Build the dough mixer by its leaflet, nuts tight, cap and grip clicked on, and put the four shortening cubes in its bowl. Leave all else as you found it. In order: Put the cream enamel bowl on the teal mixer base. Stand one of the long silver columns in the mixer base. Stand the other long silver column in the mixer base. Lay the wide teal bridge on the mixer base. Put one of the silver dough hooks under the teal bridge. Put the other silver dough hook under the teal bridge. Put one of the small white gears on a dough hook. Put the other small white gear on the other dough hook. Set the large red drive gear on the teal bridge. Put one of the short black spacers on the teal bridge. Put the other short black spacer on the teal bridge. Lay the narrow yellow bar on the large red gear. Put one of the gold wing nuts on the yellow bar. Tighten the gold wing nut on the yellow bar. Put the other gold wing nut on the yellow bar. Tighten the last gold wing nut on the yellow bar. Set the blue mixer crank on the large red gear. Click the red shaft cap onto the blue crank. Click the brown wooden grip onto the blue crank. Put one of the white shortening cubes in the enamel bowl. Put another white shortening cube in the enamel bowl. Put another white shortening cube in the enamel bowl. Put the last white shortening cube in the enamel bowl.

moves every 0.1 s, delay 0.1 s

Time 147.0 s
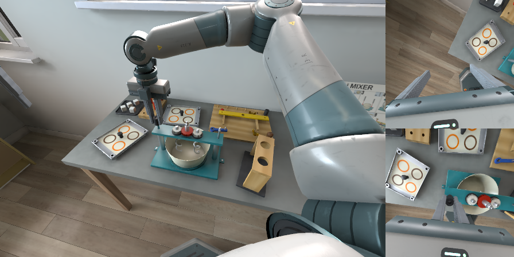C544 R470595356500600501598500479022e554512354 L357564337500600500593500537128e357513253 E478544

R501517499
R501509499
hold
hold
hold
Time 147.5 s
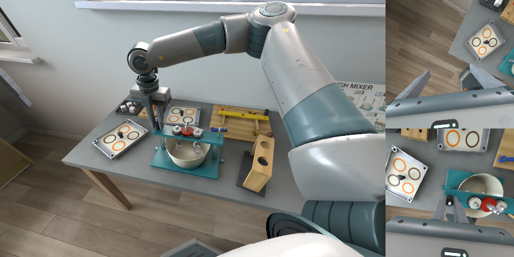C544 R469599356500600500598500479022e553515355 L357564337500600500593500537128e357513253 E478544

R501500499500500500514
hold
hold
hold
R502499499
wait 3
R501492500
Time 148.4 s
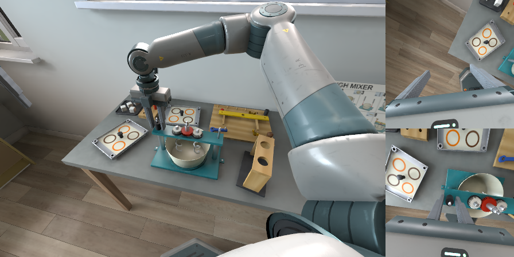C544 R470599356500600500598500479036e553515355 L357564337500600500593500537128e357513253 E478544

R501484500
R503471500e502486495
R506461501e506480493
R518458506
R532462512
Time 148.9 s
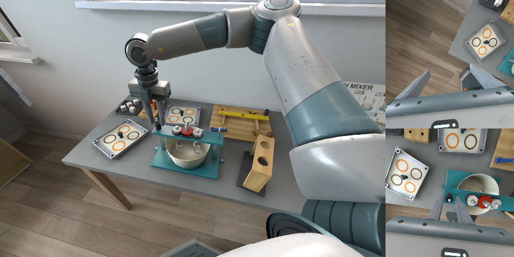C544 R471590356500600500598500479036e556509353 L357564337500600500593500537128e357513253 E478544

R548472520
R558482525
R565491528e557506496
R567498528e558509494
R568503528e556512493
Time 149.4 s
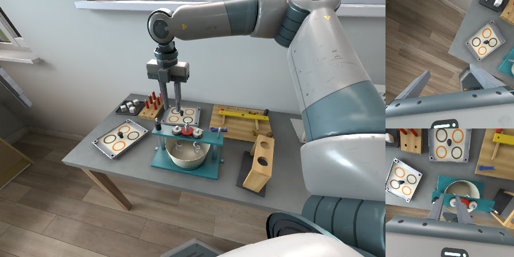C544 R491581365499600500598501479036e578509351 L357564337500600500593500537128e357513253 E478544

R567506529e554516492
R567509529e552518491
R567511529e548519490
R567513528e547520488
R566513528e544520487
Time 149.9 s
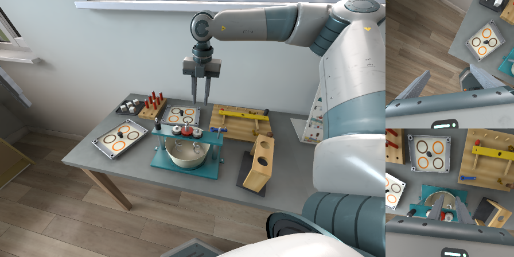C544 R519584378499600500598501479036e601516346 L357564337500600500593500537128e357513253 E478544

R566514528e541520486
R566514528e537520486
R566515528e534520486
R565515528e531519486
R565515528e528518486
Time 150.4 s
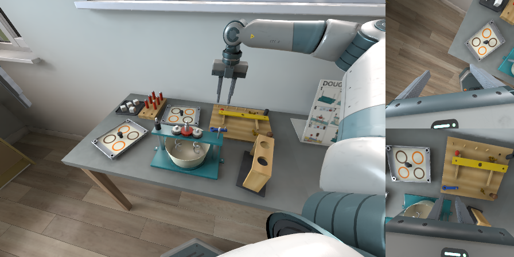C544 R546590390499600500598501479036e618524340 L357563337500600500593500537128e357513254 E478544

R565516527e525518487
R565515528e521516488
R565515528e517514490
R565515528e514512491
R565515528
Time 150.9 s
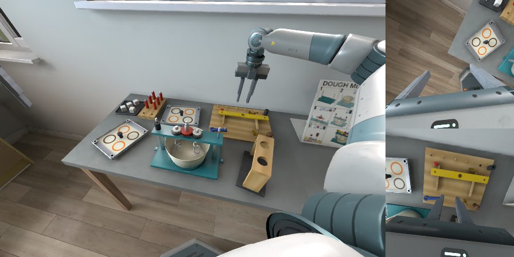C544 R573597402499600500598501479036e627530334 L357564337500600500593500537128e357513254 E478544

R565516527
R564517527
R564519527
R563522527
R560527526
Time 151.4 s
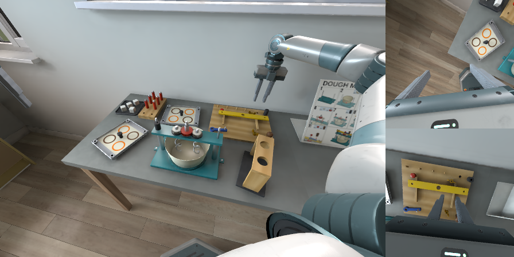C544 R600605413499600499598501479036e629536333 L357563337500600500593500537128e357513254 E478544

R554532524e487514513
R541537518e487516513
R527538512e488515511
R513533506
R504523502
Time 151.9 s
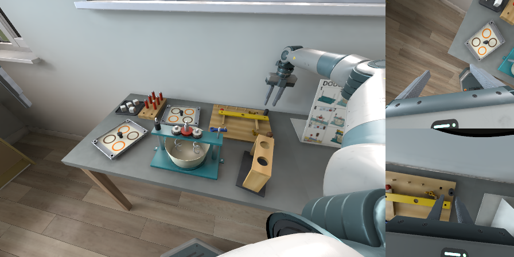C544 R619619422499600499598501479036e626542337 L357563337500600500593500537128e356513253 E478544

R500513500
hold
hold
hold
hold
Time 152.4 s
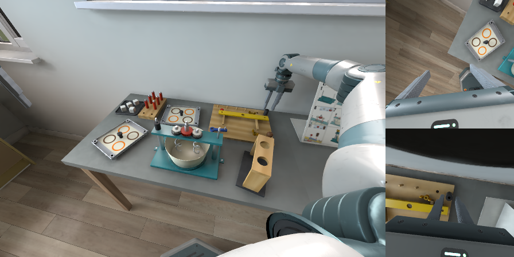C544 R619624422500600500598500479036e625544338 L357563337500600500593500537128e357513253 E478544

hold
hold
R498498498
hold
hold
R499498498
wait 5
R500503499
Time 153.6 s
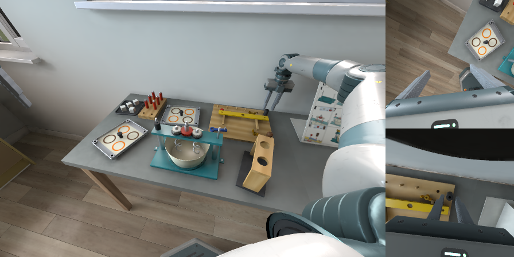C544 R619624422500600500598500479036e626544337 L357563337500600500593500537128e357513254 E478544

R500509499
R500516499
R499520500
R499518499
R500514499
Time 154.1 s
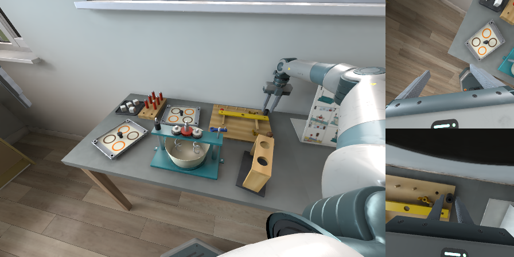C544 R619631422500600500598500479036e625546338 L357563337500600500593500537128e357513254 E478544

R500507499
hold
hold
hold
R499498499500500500475
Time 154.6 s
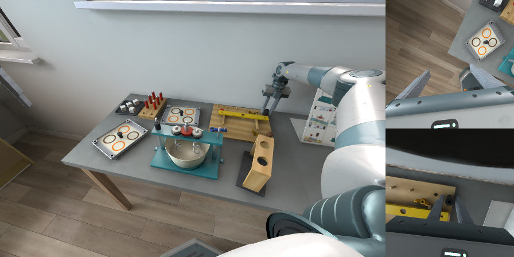C544 R619633422500600500598500479036e624547339 L357563337500600500593500537128e357513253 E478544

hold
hold
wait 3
R499492498
R499484498
R497470496
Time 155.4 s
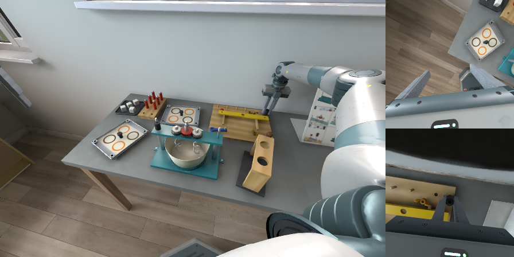C544 R619632422500600500598500479022e625547338 L357563337500600500593500537128e357513253 E478544

R494459492
R484451483
R473449474
R463451465e519479480
R458456461
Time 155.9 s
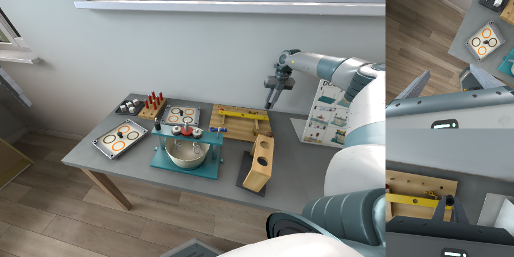C544 R613615417500600501598500479022e631539332 L357563337500600500593500537128e356513253 E478544

R455460457
R454463456
R453464456
R453464456499501501500
R452465456e501488496
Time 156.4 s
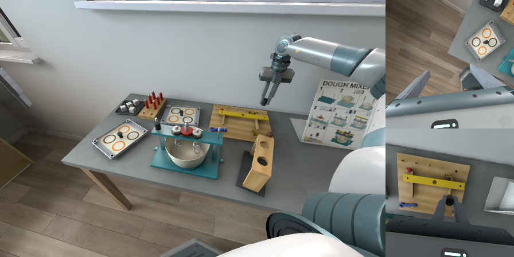C544 R594599400500600501598500478022e637535325 L357563338500600500593500537128e357513254 E478544

R452465455e498486499
R452466455e495483501
R451466455
R451467455
R451469454
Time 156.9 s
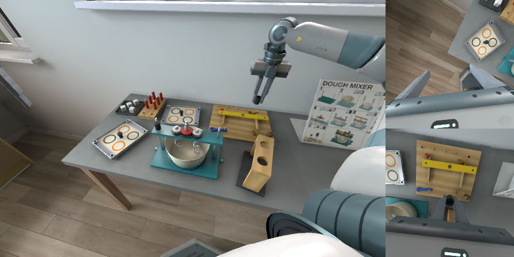C544 R575585383500600501597500478022e636529325 L357563338500600500593500537128e357513254 E478544

R450471453
R449473453e480476512
R449476453e477474513
R448479452e474473514
R447485451e470473515
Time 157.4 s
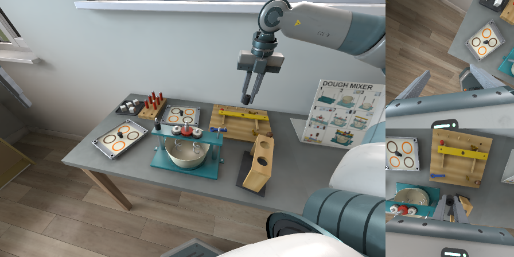C544 R554574364500600501597500478022e629520329 L357564338500600500593500537128e357513254 E478544

R446492451e467474517
R450502453e465479518
R455512458e467484518
R467524469e474494516
R478530479
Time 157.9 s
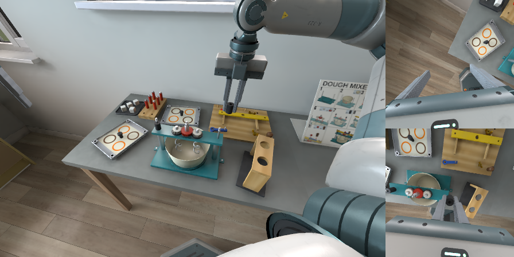C544 R534573346501600501597500478022e617511335 L357564338500600500593500537128e357513254 E478544

R489529489
R496523495
R499513497
hold
hold
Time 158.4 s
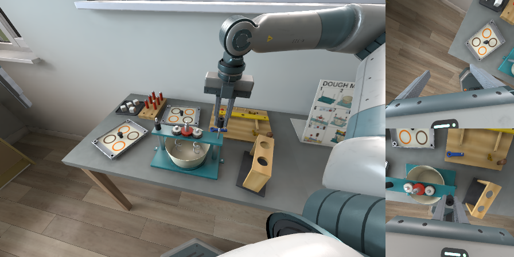C544 R530583342500600500597500478022e615514338 L357564337500600500593500537128e357513254 E478544

R500500499
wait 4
R501500499
hold
hold
R501499500
hold
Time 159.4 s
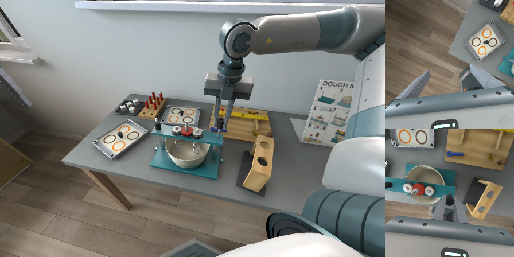C544 R530584343500600500597500478022e615514338 L357564338500600500593500537128e357513254 E478544

R501499499
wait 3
R501500499
R501501499
R501503499
R500505499
R500506499
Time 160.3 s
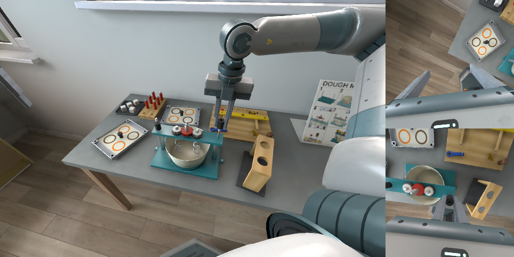C544 R530585343500600500597500478022e615515338 L357564338500600500593500537128e357513254 E478544

R500506499
R501506499
R501505499
R501505499
R500506499
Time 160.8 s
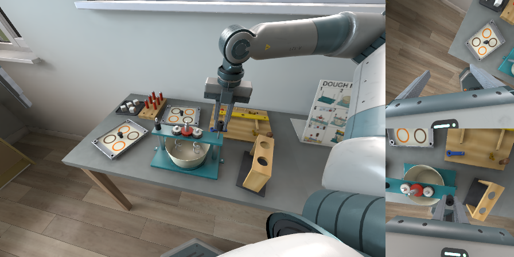C544 R530587343500600500597500478022e615516338 L357564338500600500593500537128e357513254 E478544

R500506499
R500505499
hold
hold
hold
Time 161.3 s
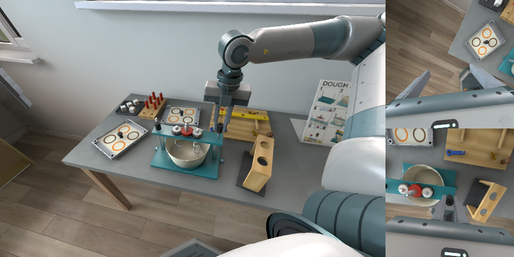C544 R530590343500600500597500478022e615517339 L357564338500600500593500537128e357513254 E478544

R501504499
R500510499e498502502
R500519499
R500523499
R501521499
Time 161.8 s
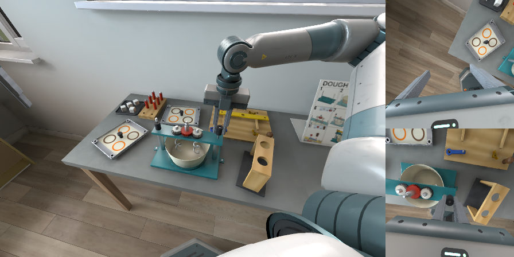C544 R530594343500600500597500478022e615519340 L357564338500600500593500537128e357513254 E478544

R501516498
R501508499
hold
hold
hold
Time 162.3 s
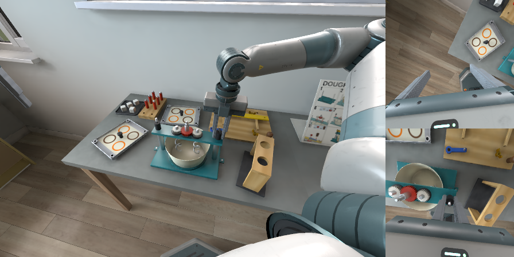C544 R530599342500600500597500478022e615521341 L357564338500600500593500537128e357513254 E478544

R500499499500499500514
hold
hold
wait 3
R500493499
R501485499500501500500
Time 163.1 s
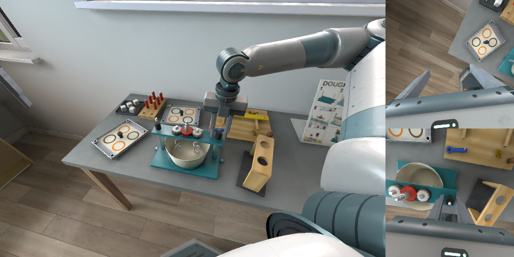C544 R530599342500600500598500479036e615521341 L357564338500600500593500537128e357513254 E478544

R501472500500503500500
R504463503500507500500e502483492
R509460512500512500500e507484489
R517465522500517500500e513489487
R524475533500521500500
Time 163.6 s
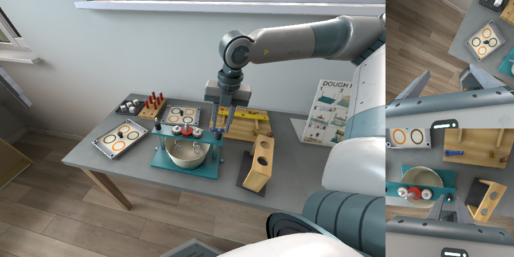C544 R532587345500600500595500470036e618515337 L357564338500600500593500537128e357513254 E478544

R530486541500524500500
R533496545500525500500
R534503547500525499512
R534508547501524499500
R533512546501524499500e509511497
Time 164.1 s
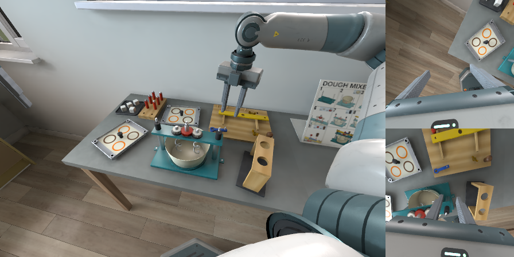C544 R544583362499600499580500439048e625520333 L357564338500600500593500537128e357513254 E478544

R533516545501524499500e507510498
R532520544501525500500e504510500
R531522543501525500500
R530524543501525500500
R531525543501524499500
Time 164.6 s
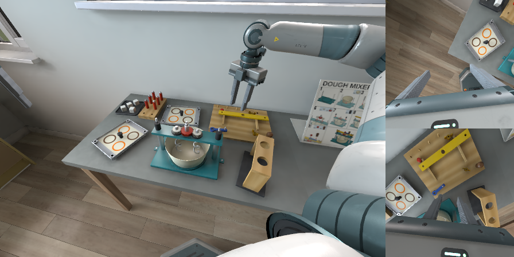C544 R557590381499600499553500415048e627525332 L357564337500600500593500537128e357513254 E478544

R531526542501524499500
R530525542501524499500
R530525541501525500500
R530526541501525500500e489508511
R529528541501525500500
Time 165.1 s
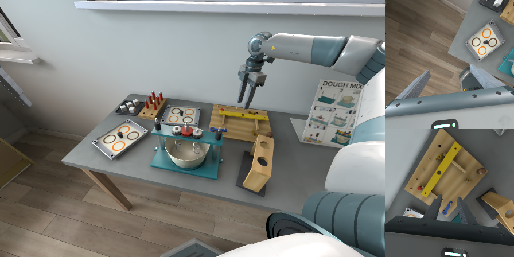C544 R570601399500600499520499402048e626530335 L357564337500600500593500537128e357513254 E478544

R527531539501524499500
R524536535501524499500
R518539526501522499500
R512540517501519500500
R505533508502512500500
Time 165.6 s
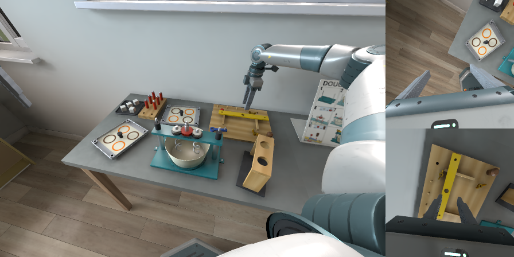C544 R581616414500600499486499401048e620535340 L357563337500600500593500537128e357513253 E478544

R502524503
R500513500
hold
R499501499500500500500
hold
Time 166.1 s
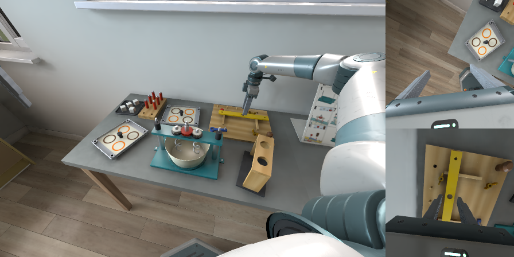C544 R582624415500600500478500402048e620538341 L357563337500600500593500537128e357513253 E478544

hold
hold
R500498498
hold
hold
hold
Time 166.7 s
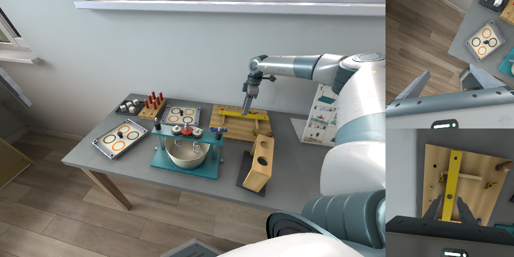C544 R581624415500600500478500402048e620538341 L357563337500600500593500537128e357513253 E478544

R500499499
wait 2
R500504499
R499510499
R499517499
R499521499e493505505
R500519499e493507506
R500514499e493505506
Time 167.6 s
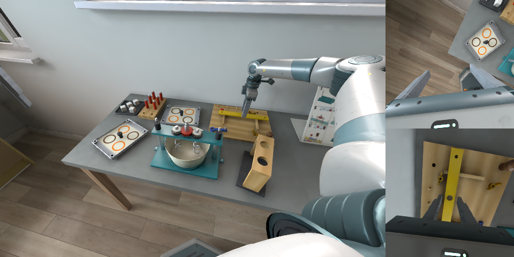C544 R581630415500600500478500402048e619540342 L357563337500600500593500537128e357513253 E478544

R500507499
hold
hold
hold
R500499499500500500473
